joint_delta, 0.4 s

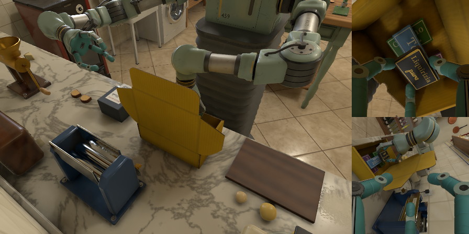R joints 63 48 -43 59 -81 114 119, 560 -269 289, -2 97 -24, 81 15 56, 65, tips 0 -41 147, 35 20 147, -35 20 147. L joints 84 14 -94 93 -128 102 47, 488 8 96, 0 0 -100, 100 0 0, 57, tips 0 42 147, 30 -18 145, -29 -17 145. Torso joints 456. Base. Camera 948 294 662, -57 -40 -72, -56 83 -3

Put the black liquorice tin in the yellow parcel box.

R500500500500500500500501i500500500m500500500 L465480487464482470501485t500493499i498503500m500503500 B500500500
